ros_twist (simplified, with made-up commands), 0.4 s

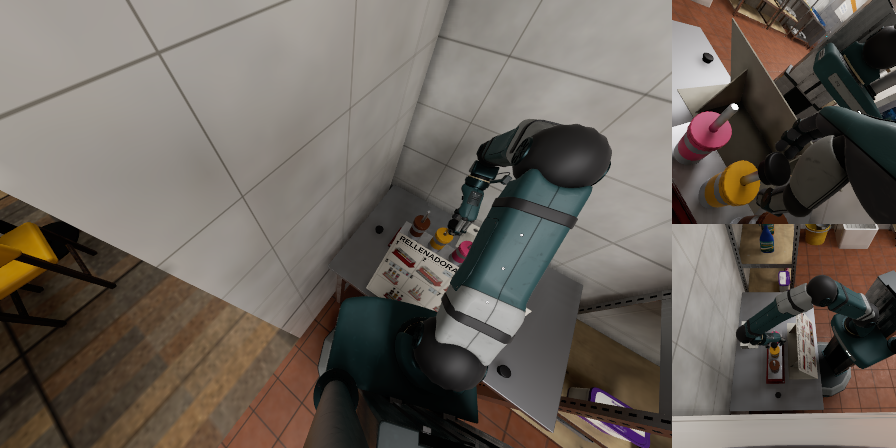R 471 -106 284, -2 10 -99, -99 10 3, 50, tips 15 13 124, 24 78 125, 6 78 125. Base. Camera 6 189 930, 49 12 -86, 24 -97 0

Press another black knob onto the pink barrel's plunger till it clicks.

twist: {linear: {x: 0.000, y: 0.000, z: 0.040}, angular: {x: 0.00, y: 0.00, z: 0.00}}
gripper: {position: 0.054}
thumb: {thumb_x: 0.000, thumb_y: 0.007, thumb_z: 0.001}
index: {index_x: 0.001, index_y: -0.006, index_z: 0.004}
middle: {middle_x: 0.000, middle_y: -0.002, middle_z: 0.001}
cmd_vel: {linear: {x: 0.000, y: 0.000}, angular: {z: 0.000}}
